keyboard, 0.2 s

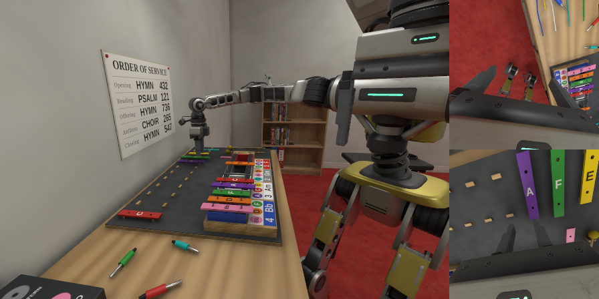R -118 270 866, 0 100 0, 18 0 98, 38. L 205 66 228, 0 100 0, -74 0 67, 110. Base. Camera 351, -1 29 96, 100 3 0

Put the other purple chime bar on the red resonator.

R> a30 f8 w22
